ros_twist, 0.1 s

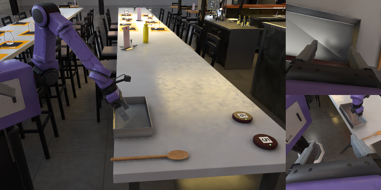R 386 -67 309, -24 77 -60, 85 46 26, 94. L 470 382 85, 34 34 -88, 71 -71 0, 85. Camera 1109 -267 601, -58 70 -43, 77 64 0

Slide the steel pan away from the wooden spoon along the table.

right_twist: {linear: {x: 0.000, y: 0.000, z: 0.000}, angular: {x: 0.00, y: 0.00, z: 0.00}}
right_gripper: {position: 0.094}
left_twist: {linear: {x: 0.121, y: -0.108, z: -0.020}, angular: {x: 0.00, y: 0.00, z: 0.00}}
left_gripper: {position: 0.051}
